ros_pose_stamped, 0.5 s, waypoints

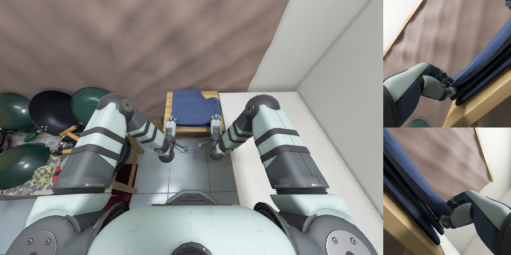R 545 -125 52, 84 -14 -53, 54 3 84, 10, tips 11 27 104, 18 50 105, 3 50 105, -11 49 102. L 529 92 51, 81 -6 -59, -59 -2 -81, 9, tips 13 -28 104, 18 -50 105, 3 -50 105, -11 -51 102. Base. Head 0 57. Camera 125 0 632, 54 0 -84, 0 -100 0
right_pose: {position: {x: 0.5447, y: -0.1252, z: 0.0516}, orientation: {x: 0.633, y: 0.603, z: 0.290, w: 0.389}}
right_gripper: {position: 0.0104}
right_thumb: {thumb_x: 0.0109, thumb_y: 0.0271, thumb_z: 0.1044}
right_index: {index_x: 0.0176, index_y: 0.0500, index_z: 0.1050}
right_middle: {middle_x: 0.0029, middle_y: 0.0501, middle_z: 0.1049}
right_ring: {ring_x: -0.0106, ring_y: 0.0494, ring_z: 0.1021}
left_pose: {position: {x: 0.5294, y: 0.0916, z: 0.0506}, orientation: {x: -0.625, y: 0.635, z: -0.344, w: 0.298}}
left_gripper: {position: 0.0095}
left_thumb: {thumb_x: 0.0127, thumb_y: -0.0277, thumb_z: 0.1043}
left_index: {index_x: 0.0179, index_y: -0.0495, index_z: 0.1050}
left_middle: {middle_x: 0.0032, middle_y: -0.0500, middle_z: 0.1050}
left_ring: {ring_x: -0.0108, ring_y: -0.0506, ring_z: 0.1017}
base: {forward: 0.0000, left: 0.0000, turn_left: 0.000}
head: {pan: -0.001, tilt: 1.000}

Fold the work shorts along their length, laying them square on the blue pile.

right_pose: {position: {x: 0.5474, y: -0.1252, z: 0.0567}, orientation: {x: 0.633, y: 0.603, z: 0.290, w: 0.390}}
right_gripper: {position: 0.0213}
right_thumb: {thumb_x: 0.0123, thumb_y: 0.0216, thumb_z: 0.1041}
right_index: {index_x: 0.0176, index_y: 0.0567, index_z: 0.1049}
right_middle: {middle_x: 0.0029, middle_y: 0.0565, middle_z: 0.1052}
right_ring: {ring_x: -0.0106, ring_y: 0.0573, ring_z: 0.1021}
left_pose: {position: {x: 0.5324, y: 0.0915, z: 0.0562}, orientation: {x: -0.625, y: 0.635, z: -0.344, w: 0.298}}
left_gripper: {position: 0.0201}
left_thumb: {thumb_x: 0.0126, thumb_y: -0.0232, thumb_z: 0.1045}
left_index: {index_x: 0.0178, index_y: -0.0562, index_z: 0.1050}
left_middle: {middle_x: 0.0037, middle_y: -0.0565, middle_z: 0.1052}
left_ring: {ring_x: -0.0108, ring_y: -0.0571, ring_z: 0.1020}
head: {pan: 0.002, tilt: 1.000}
